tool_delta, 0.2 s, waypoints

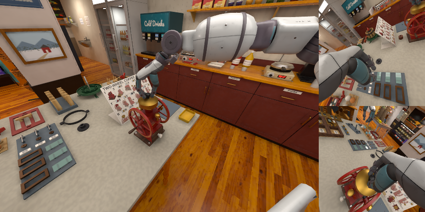R -58 282 469, 2 100 -2, -100 2 6, 16, tips 21 39 153, 33 76 154, 9 75 154. L -593 261 246, 0 100 0, -17 0 -99, 13, tips 22 -41 154, 34 -75 155, 9 -75 155. Base. Head -22 37. Camera 599, 0 61 80, 100 0 0

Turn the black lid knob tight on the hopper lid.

R502501499498501536485t503517495i498492497m499492496 L501500500501500500501t500500500i500500500m499500500 B500500500
